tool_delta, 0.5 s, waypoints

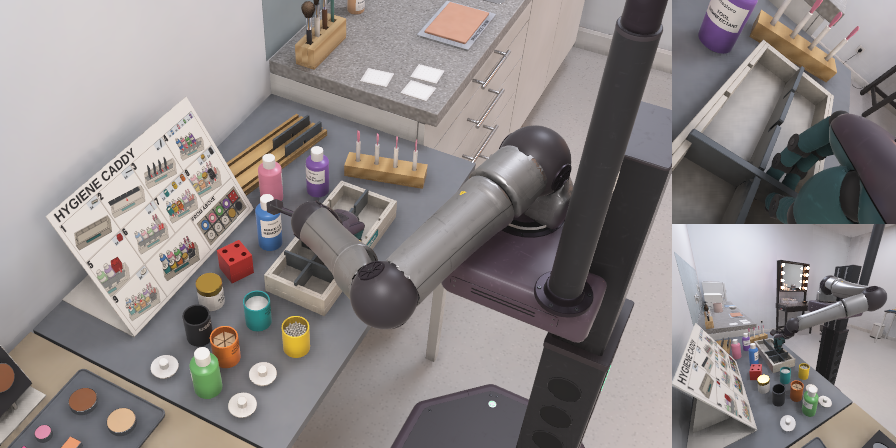R -5 1300 1222, 1 100 7, 48 -7 87, 5, tips 15 37 124, 24 57 125, 6 57 125, -10 43 56, -22 42 51. Base. Camera 1357, 0 71 71, 100 0 0

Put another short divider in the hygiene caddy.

R522528445507506482508t500496500i501504500m500504500r500499505l500498505 B500500500
